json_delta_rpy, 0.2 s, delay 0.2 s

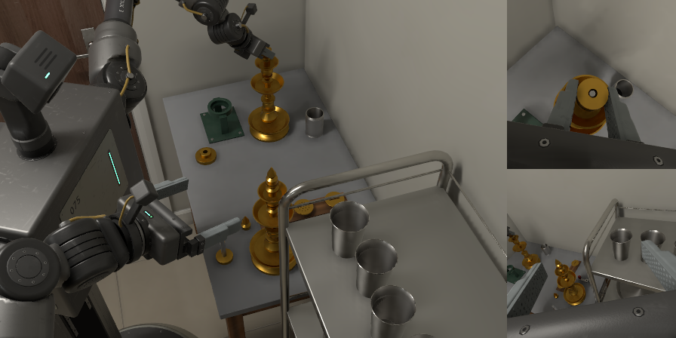R 392 -89 1432, 51 79 -35, 85 -53 5, 110. L 272 765 1073, 37 58 -73, 84 -54 -1, 31. Base. Camera 626 -593 2112, -20 64 -74, 97 24 -5

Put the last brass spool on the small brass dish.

{"left": {"position": {"x": 0.0, "y": 0.0, "z": -1.4}, "grip": 0.45}}
